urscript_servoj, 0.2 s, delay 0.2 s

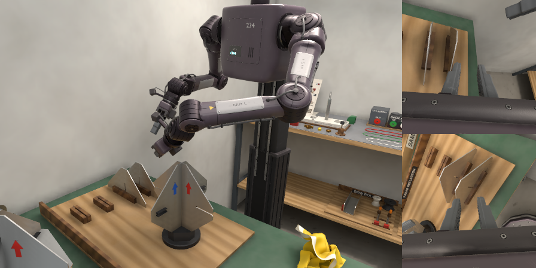R joints -36 22 -2 134 -9 -62 -102, 388 -231 240, 57 -1 -82, -62 -66 -42, 26. L joints 47 23 -63 73 -62 9 -136, 468 -68 225, -15 -77 -62, -95 -7 32, 26. Torso joints 939. Base. Camera 1026 764 634, -63 -70 -33, -75 66 2
servoj([-0.6278, 0.3863, -0.0403, 2.3380, -0.1559, -1.0748, -1.7766]) # right
rq_move(195) # right
servoj([0.8116, 0.3941, -1.0981, 1.2669, -1.0761, 0.1509, -2.3722]) # left
rq_move(195) # left
set_torso([0.939])
set_base([0.000, 0.000, 0.0000])

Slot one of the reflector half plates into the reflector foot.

servoj([-0.6278, 0.3854, -0.0398, 2.3377, -0.1571, -1.0744, -1.7765]) # right
servoj([0.7219, 0.2829, -1.2399, 1.1537, -0.7454, -0.0175, -2.5841]) # left
